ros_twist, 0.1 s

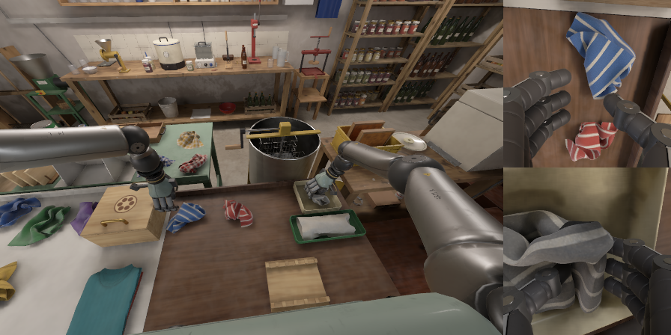R 606 -386 45, -1 34 -94, -1 94 34, 31, tips 0 -25 145, 23 23 147, 0 23 147, -23 23 147. L 531 270 196, -1 1 -100, 100 0 -1, 32, tips 0 26 145, 23 -24 147, 0 -24 147, -23 -24 146. Base. Camera 136 -9 779, 68 -8 -73, -11 -99 0

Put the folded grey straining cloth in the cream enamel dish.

right_twist: {linear: {x: 0.001, y: 0.008, z: 0.012}, angular: {x: 0.10, y: 0.00, z: 0.01}}
right_gripper: {position: 0.034}
right_thumb: {thumb_x: 0.000, thumb_y: 0.000, thumb_z: 0.000}
right_index: {index_x: 0.000, index_y: 0.000, index_z: 0.000}
right_middle: {middle_x: 0.000, middle_y: 0.000, middle_z: 0.000}
right_ring: {ring_x: 0.000, ring_y: 0.000, ring_z: 0.000}
left_twist: {linear: {x: 0.000, y: 0.000, z: 0.000}, angular: {x: 0.00, y: 0.00, z: 0.00}}
left_gripper: {position: 0.032}
left_thumb: {thumb_x: 0.000, thumb_y: 0.000, thumb_z: 0.000}
left_index: {index_x: 0.000, index_y: 0.000, index_z: 0.000}
left_middle: {middle_x: 0.000, middle_y: 0.000, middle_z: 0.000}
left_ring: {ring_x: 0.000, ring_y: 0.000, ring_z: 0.000}
cmd_vel: {linear: {x: 0.000, y: 0.000}, angular: {z: 0.00}}
